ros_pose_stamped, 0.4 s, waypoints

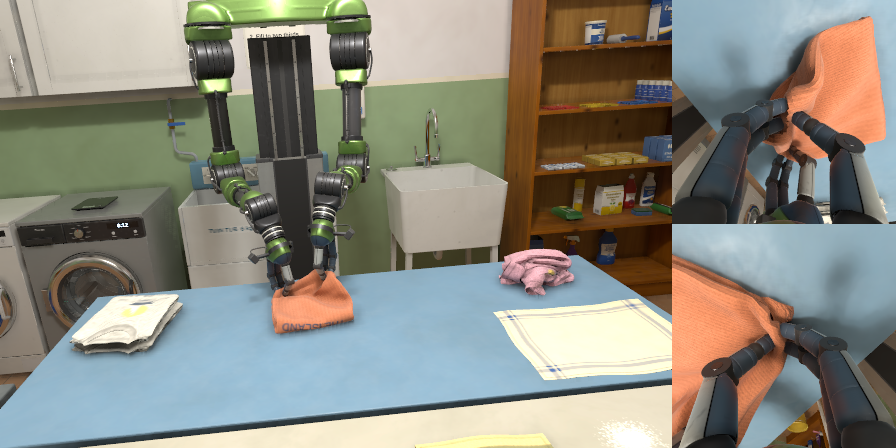R 479 -74 881, 0 0 -100, -87 -49 0, 3, tips 0 -16 144, 12 2 146, -12 5 146. L 523 47 937, 0 0 -100, 87 -48 0, 3, tips 0 16 144, 12 -3 147, -12 -5 146. Base. Camera 1710 -66 1458, -94 12 -31, 14 99 -6
right_pose: {position: {x: 0.4794, y: -0.0739, z: 0.8809}, orientation: {x: -0.863, y: 0.506, z: -0.001, w: 0.001}}
right_gripper: {position: 0.0028}
right_thumb: {thumb_x: 0.0000, thumb_y: -0.0164, thumb_z: 0.1443}
right_index: {index_x: 0.0115, index_y: 0.0022, index_z: 0.1461}
right_middle: {middle_x: -0.0115, middle_y: 0.0048, middle_z: 0.1461}
left_pose: {position: {x: 0.5231, y: 0.0473, z: 0.9367}, orientation: {x: 0.862, y: 0.507, z: -0.001, w: 0.002}}
left_gripper: {position: 0.0027}
left_thumb: {thumb_x: 0.0000, thumb_y: 0.0156, thumb_z: 0.1444}
left_index: {index_x: 0.0115, index_y: -0.0032, index_z: 0.1474}
left_middle: {middle_x: -0.0115, middle_y: -0.0052, middle_z: 0.1455}
base: {forward: 0.0000, left: 0.0000, turn_left: 0.000}

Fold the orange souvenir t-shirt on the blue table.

right_pose: {position: {x: 0.4792, y: -0.0742, z: 0.8805}, orientation: {x: -0.863, y: 0.506, z: -0.001, w: 0.000}}
right_gripper: {position: 0.0374}
right_thumb: {thumb_x: 0.0000, thumb_y: -0.0288, thumb_z: 0.1459}
right_index: {index_x: 0.0115, index_y: 0.0280, index_z: 0.1465}
right_middle: {middle_x: -0.0115, middle_y: 0.0274, middle_z: 0.1464}
left_pose: {position: {x: 0.5229, y: 0.0472, z: 0.9370}, orientation: {x: 0.862, y: 0.507, z: 0.000, w: 0.002}}
left_gripper: {position: 0.0000}
left_thumb: {thumb_x: 0.0000, thumb_y: -0.0099, thumb_z: 0.1310}
left_index: {index_x: 0.0115, index_y: 0.0204, index_z: 0.1338}
left_middle: {middle_x: -0.0115, middle_y: 0.0134, middle_z: 0.1357}
